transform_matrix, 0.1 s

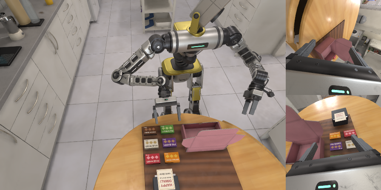R 438 -224 938, 85 0 -53, -1 -100 -1, 110. L 442 218 921, 69 -44 -57, 48 -30 82, 110. Base. Camera 866 -385 1702, -63 5 -78, 12 99 -3
right matrix: 0.530 -0.005 0.848 0.438 -0.007 -1.000 -0.002 -0.224 0.848 -0.005 -0.530 0.938; gripper: 0.110
left matrix: 0.532 0.484 0.695 0.442 0.847 -0.305 -0.436 0.218 0.001 0.820 -0.572 0.921; gripper: 0.110
base: 0.000 0.000 0.000

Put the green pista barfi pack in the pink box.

right matrix: 0.530 -0.006 0.848 0.439 -0.007 -1.000 -0.003 -0.223 0.848 -0.004 -0.530 0.938
left matrix: 0.532 0.484 0.695 0.442 0.847 -0.305 -0.436 0.219 0.001 0.820 -0.572 0.921
base: 0.004 0.000 -0.068
